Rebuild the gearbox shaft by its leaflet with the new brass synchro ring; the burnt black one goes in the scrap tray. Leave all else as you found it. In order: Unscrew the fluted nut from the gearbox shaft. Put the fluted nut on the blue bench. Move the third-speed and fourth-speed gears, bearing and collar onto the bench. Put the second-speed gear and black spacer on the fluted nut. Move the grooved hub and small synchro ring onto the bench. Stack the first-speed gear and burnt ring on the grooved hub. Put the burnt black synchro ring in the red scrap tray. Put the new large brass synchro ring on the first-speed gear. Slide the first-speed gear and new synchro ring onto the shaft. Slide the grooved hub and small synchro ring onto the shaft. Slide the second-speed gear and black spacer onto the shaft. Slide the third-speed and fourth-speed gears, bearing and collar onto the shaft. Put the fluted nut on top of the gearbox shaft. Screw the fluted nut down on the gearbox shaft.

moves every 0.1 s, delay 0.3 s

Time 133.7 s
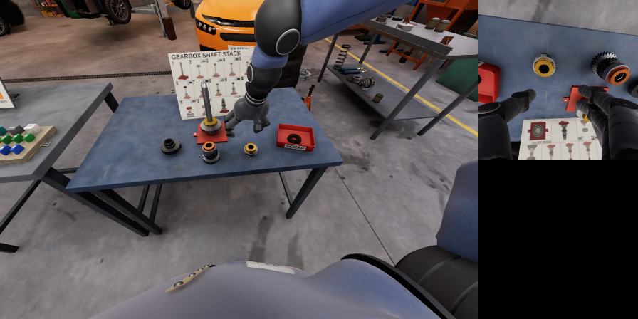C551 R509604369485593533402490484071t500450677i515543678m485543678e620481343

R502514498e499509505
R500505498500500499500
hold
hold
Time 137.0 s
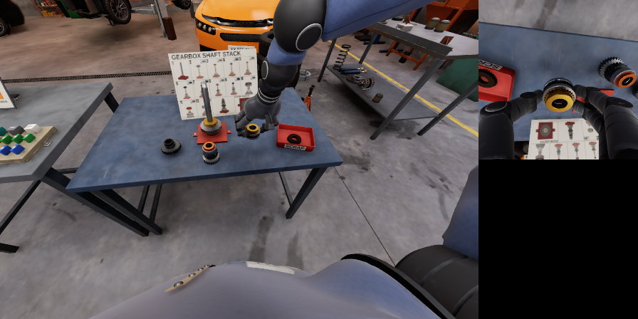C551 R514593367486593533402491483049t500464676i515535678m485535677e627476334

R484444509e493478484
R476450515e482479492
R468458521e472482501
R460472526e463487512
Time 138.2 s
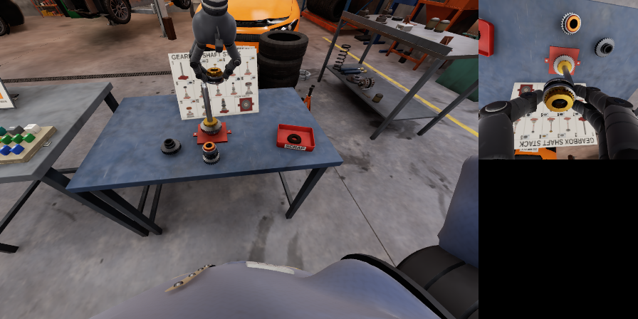C551 R476559394487594532402491484049t500464676i515535678m485535677e591458338

R494498503e496503503
Re501502502
hold
hold
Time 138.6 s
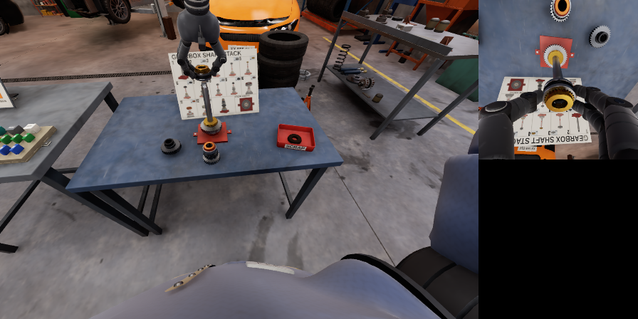C551 R469559399486594532402491484049t500464676i515535678m485535677e584459340

hold
R499503498501500500500
R499508497
R499512497501500499500
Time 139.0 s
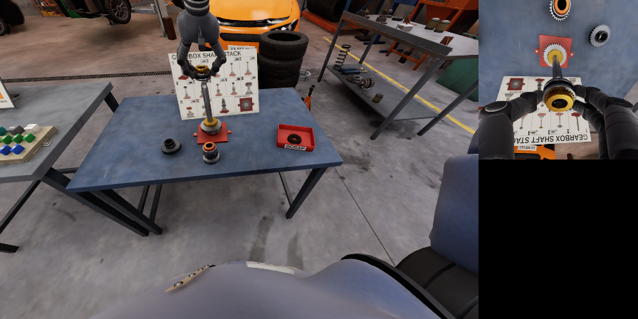C551 R469559399486594533402491484049t500464676i515535678m485535677e584459341

R499514498
R498514499e498508507
R499514499e499508506
R499516498e499509507
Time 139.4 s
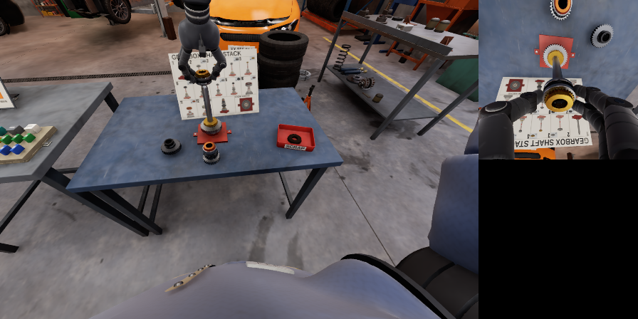C551 R469565399487593534402492484049t500464676i515535678m485535677e583461343

R499521498e499512510
R499530499e498516514
R499537499e497520517
R499541499e497522518
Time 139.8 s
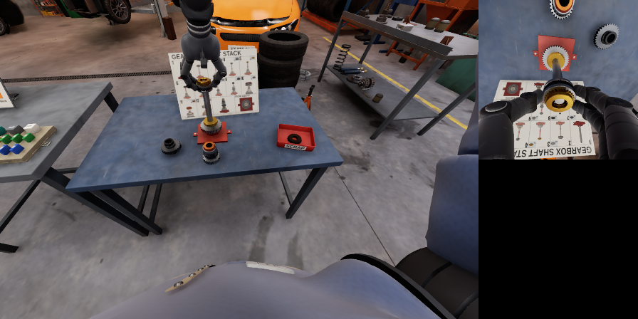C551 R469573399487593534402492484049t500464676i515535678m485535677e582464345

R500542498e497524518
R500541498e496524517
R500538498e496523516
R500528498e497518512
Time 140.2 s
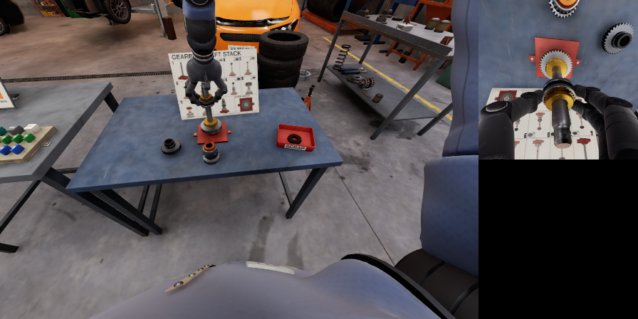C551 R469590399487593534402492484048t500465676i515535678m485535677e580473352

R500519498e499514508
R500511498e499510506
R500508499t500518495i500485496m500486497e500508505
R499503499t500506499i500495499m500495499e500504503
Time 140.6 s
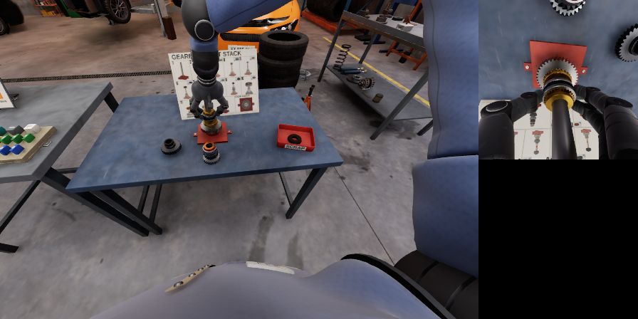C551 R469604399487593534402492484048t500465676i515535678m485535677e578480357

Rt500499500i500501500m500501500
R500499498t500498500i500502500m500502500
Rt500498500i500503500m500503500
Rt500497500i500504500m500504500
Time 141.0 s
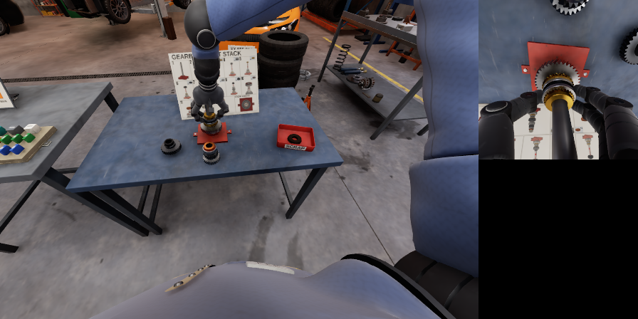C551 R469607399487593534402492484050t500463676i515536678m485535677e578481358

Rt500495500i500505500m500506500
hold
hold
Rm500501501
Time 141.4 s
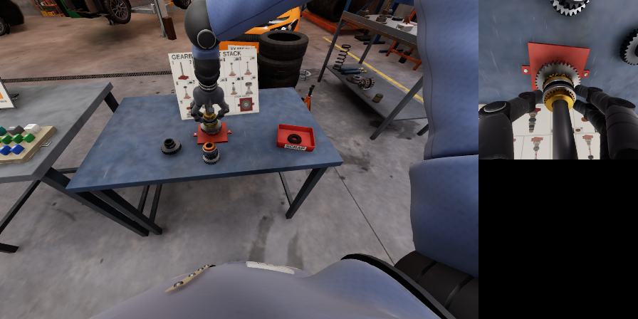C551 R469607399487593534402492484058t500459676i515540678m485540677e578481358

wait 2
R499494495t500494500i500505500m500505500
R500489490
R502481484m500504500
R502475479
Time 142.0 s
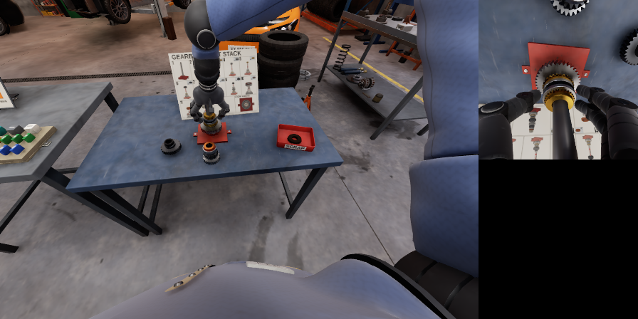C551 R469606398487593534402492484066t500455676i515543678m485544678e578481358

R502468473e507479485
R500466468t500496500i500505500m500504500e505476482
R493470468t500489500i500512500m500511500e497479485
R483480472
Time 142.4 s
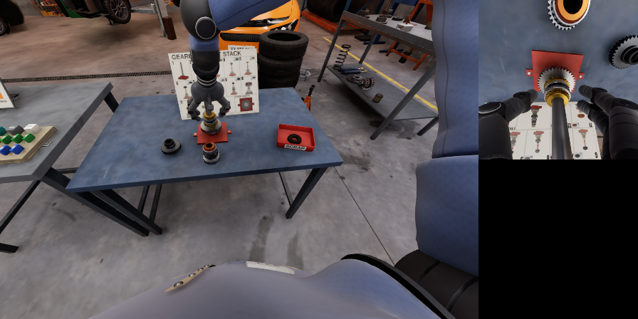C551 R470597390487593534402492484073t500451676i515547678m485547678e581474353

R470493479499500499500i500507500
R460503483498500499500e459500505
R453511487e451504508
R451514489499500499500e449508509
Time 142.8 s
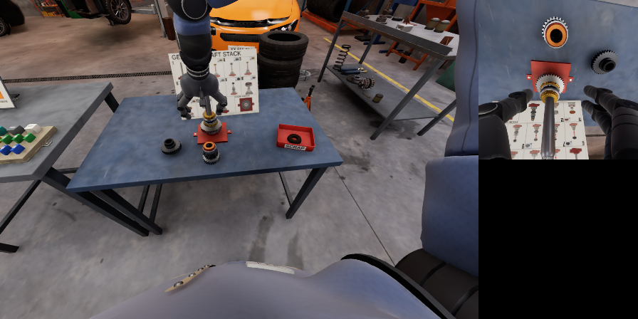C551 R464588379487593534402492484094t500441676i515558678m485557678e575467349

R451517490e448513509
R452520489499500500500e450515508
R455523490e453518508
R461527492e457520508
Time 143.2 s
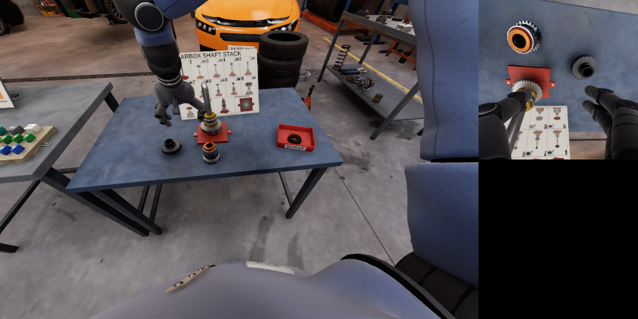C551 R444594374489594532401493484095t500440676i515558678m485558678e553469352

R474528494
R486524496
R496515498
R499505499500500500500
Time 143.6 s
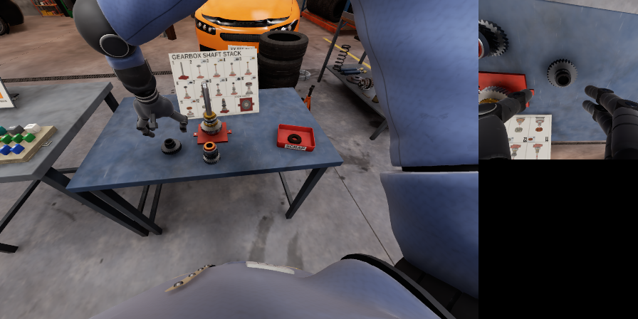C551 R429605371489594531401494484095t500440676i515558678m485558678e535476355

hold
hold
hold
R499505499
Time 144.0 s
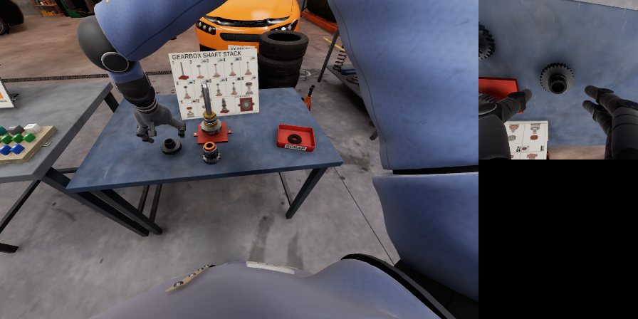C551 R427609371489594531401493484095t500440676i515558678m485558678e533479356

R500512499
R500522499
R499528499t500503500i500497500m500497500e494518509
R499527499t500505500e493516507
R500521499t500503500e495513506
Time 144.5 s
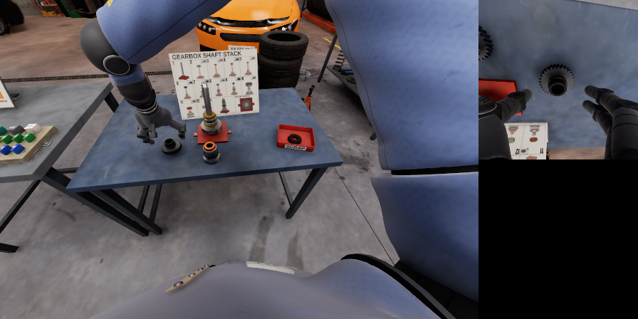C551 R428613371489594531401493484095t500440676i515558678m485558678e532483358

R500513499t500504500i500496500m500497500
R500509499t500499500i500499500m500499500
R499505499
hold
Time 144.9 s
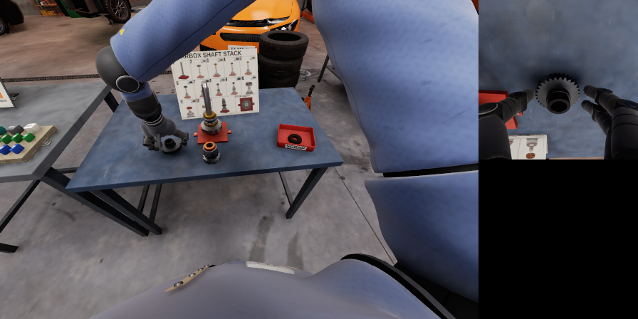C551 R428624371489594531401493484089t500444676i515556678m485555678e529488360

hold
Rt500505500i500495500m500496500
Rt500512500i500488500m500488500
Rt500512500i500488500m500488500
